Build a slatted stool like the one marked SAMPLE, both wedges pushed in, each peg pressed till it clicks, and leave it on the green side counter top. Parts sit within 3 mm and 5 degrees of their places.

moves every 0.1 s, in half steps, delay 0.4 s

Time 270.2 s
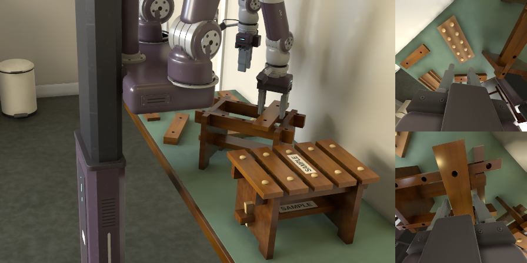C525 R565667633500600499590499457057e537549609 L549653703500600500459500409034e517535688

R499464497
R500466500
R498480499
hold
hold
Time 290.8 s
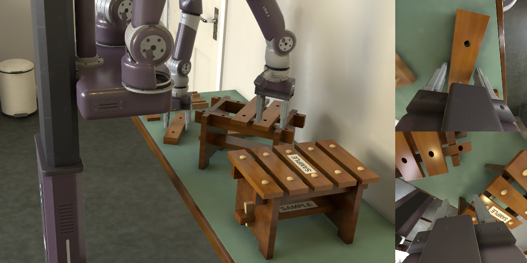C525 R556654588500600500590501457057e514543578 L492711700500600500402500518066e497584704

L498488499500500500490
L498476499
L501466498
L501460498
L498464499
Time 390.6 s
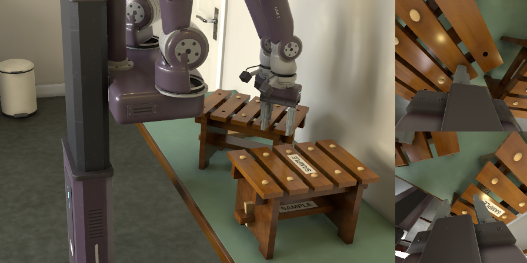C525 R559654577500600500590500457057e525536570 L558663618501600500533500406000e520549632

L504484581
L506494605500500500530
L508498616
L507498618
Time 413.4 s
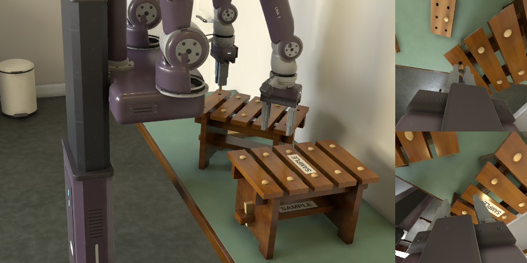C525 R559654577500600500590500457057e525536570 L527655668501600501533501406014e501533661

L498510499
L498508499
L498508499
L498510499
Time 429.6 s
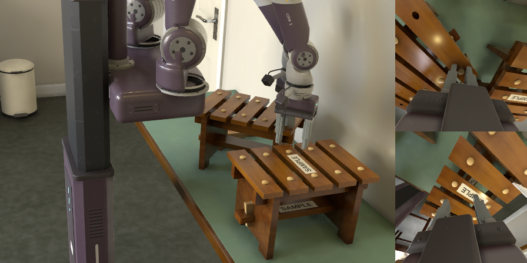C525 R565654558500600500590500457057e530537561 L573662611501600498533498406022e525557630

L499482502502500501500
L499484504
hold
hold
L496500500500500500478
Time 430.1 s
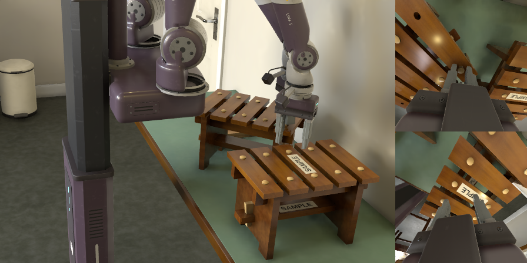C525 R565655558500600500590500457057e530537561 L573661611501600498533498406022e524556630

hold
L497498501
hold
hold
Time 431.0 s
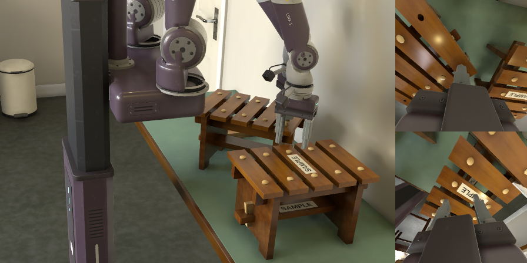C525 R565654558500600500590500457057e530537561 L573659611501600499533499406000e524555630

L496528500
L496522500
hold
hold
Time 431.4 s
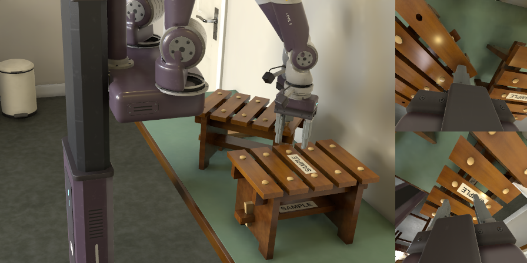C525 R565654558500600500590500457057e530537561 L573660611501600499533499406000e525556630

L497496503
L497480509
L497470531
L494474557502500501500
L493484587
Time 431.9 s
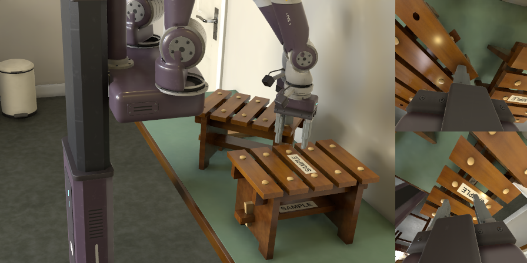C525 R565654558500600500590500457057e530537561 L573663611501600499533499406000e525558630

L496494607502500501530
L498498619
L497500623
L496498625500500500500
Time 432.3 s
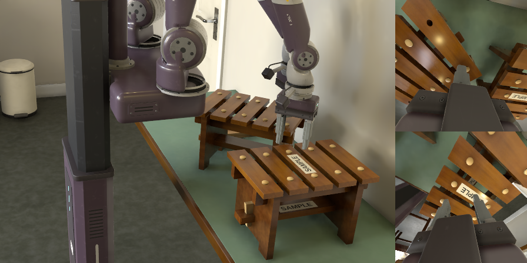C525 R566655558500600500590500457057e530537561 L573658618501600499533499406000e524554634

L494498624
L494500624502500501500
L497504623
L498516621
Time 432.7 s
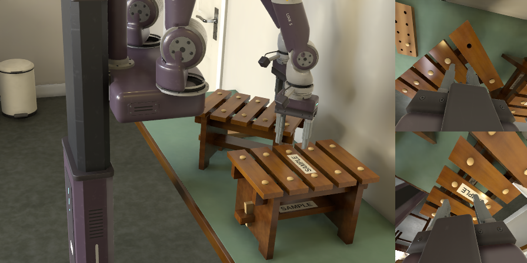C525 R566655558500600500590500457057e530537561 L573658642500600500533499406030e524551647

L498530619
L497548610
L497566601
L498580591
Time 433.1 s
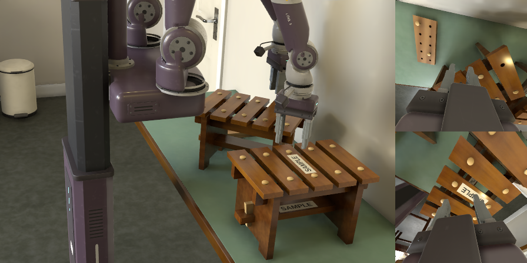C525 R565654558500600500590500457057e530537561 L572658668500600499533499406030e524551662

R498498499 L498590580
L498594574
L497592571501500498500
L499582561
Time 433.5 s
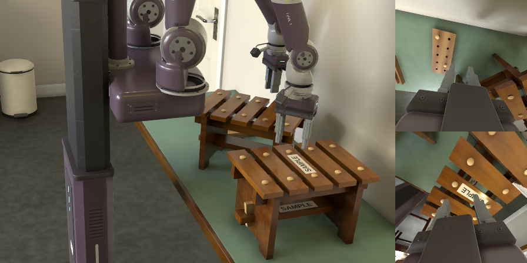C525 R565654558500600500590500457057e530537561 L572668692500600499533499406030e527561676

L498568551
L499548536
L500532523503500497500
L500516511
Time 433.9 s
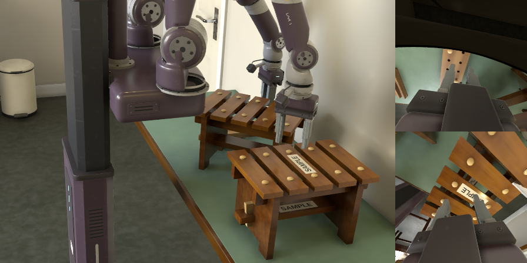C525 R566654558500600500590500457057e530537561 L572688709499600499533499406030e530581687

hold
hold
L498498499
hold
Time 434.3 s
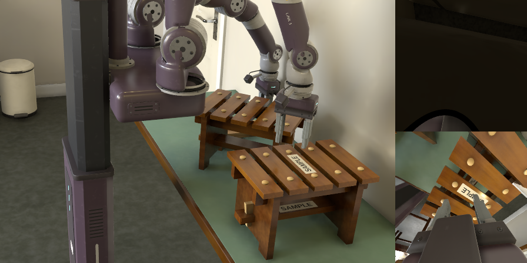C525 R565654558500600500590500457057e530536561 L572699717500600499533499406030e529594692

hold
hold
hold
L499498497
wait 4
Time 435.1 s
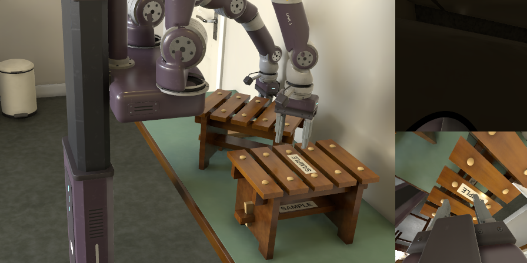C525 R565654558500600500590500457057e530537561 L572700718501600500533500406030e529594692

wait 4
L498506499
L498516499
L498520499
L500520500
L498518499
L498512499
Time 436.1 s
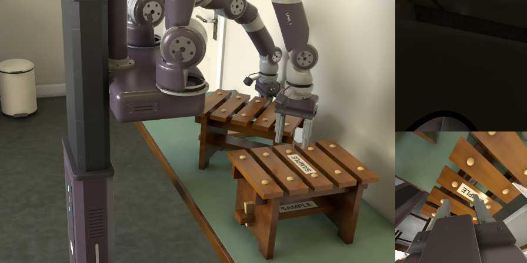C525 R565654558500600500590500457057e530537561 L572701718500600500533500406030e529595692

hold
L498500499
L498498499501500498470
hold
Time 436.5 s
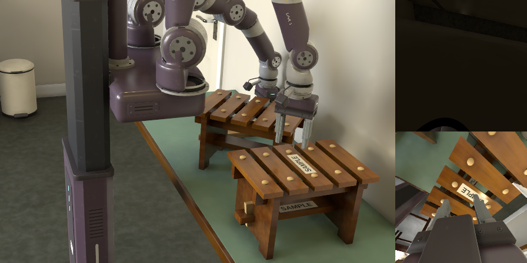C525 R565654558500600500590500457057e530537561 L573706718500600500533500406030e529600692

L498498499
hold
hold
L498490499
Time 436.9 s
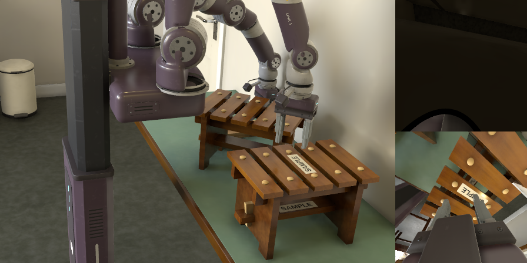C525 R565654558500600500590500457057e530537561 L573706718501600500533500406014e529600692

L498482499
L498474499
L498470499
L498466499
L498468499
L498480499
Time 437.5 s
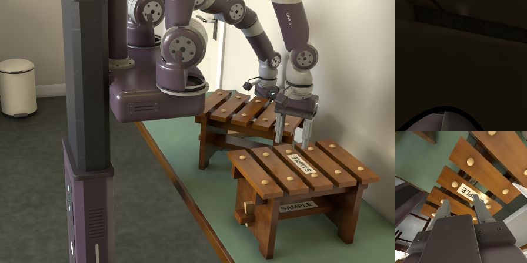C525 R565654558500600500590500457057e530537561 L573705718501600500533500406014e529598692

hold
hold
hold
L500480489499500502500
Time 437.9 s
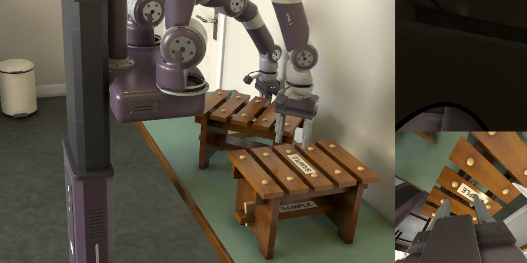C525 R565654558500600500590500457057e530537561 L573698718501600500533500406014e529592692

L500456477
L503428463
L507408452
L508394443
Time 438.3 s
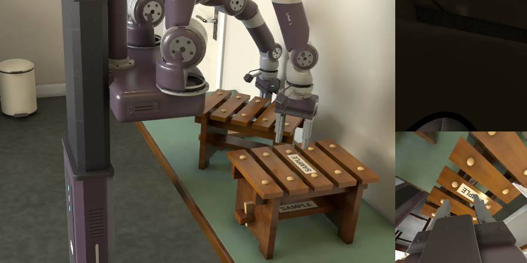C525 R565654558500600500590500457057e530537561 L573697718501600500533500406014e529592692

L508388437
L511388430
L512400421
L517422404
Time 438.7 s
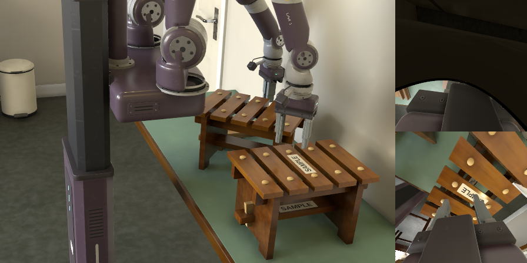C525 R565654558500600500590500457057e530537561 L574681709501600501533500406014e529578687

L520448388
L522472378499500502500
L522490372
L522498372
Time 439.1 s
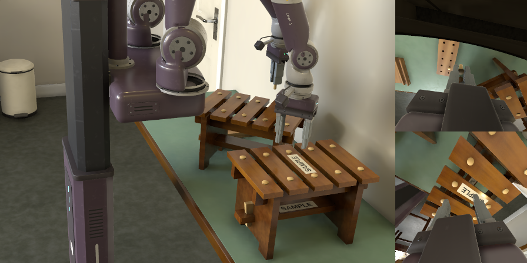C525 R565654558500600500590500457057e530537561 L577659693501600500533500406014e526559677

L521498375
L517498391
L515500407
L511500431496500499500
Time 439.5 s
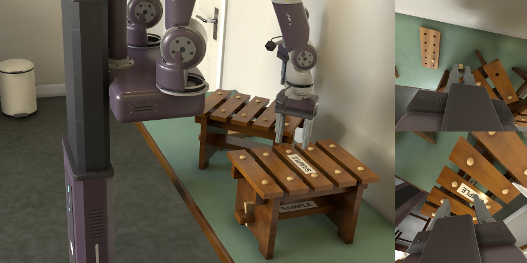C525 R566654558500600500590500457057e530537561 L582654667500600501533501406014e527554662

L507498453495500496500
L502498477495500496500
hold
hold
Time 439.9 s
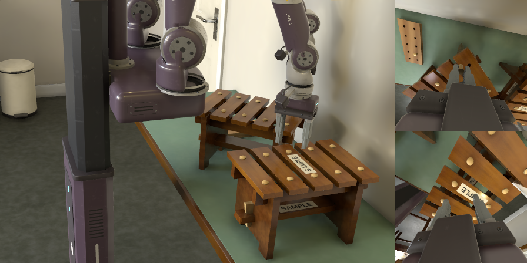C525 R565654558500600500590500457057e530537561 L585654645499600500533500406014e530556649

hold
hold
hold
hold
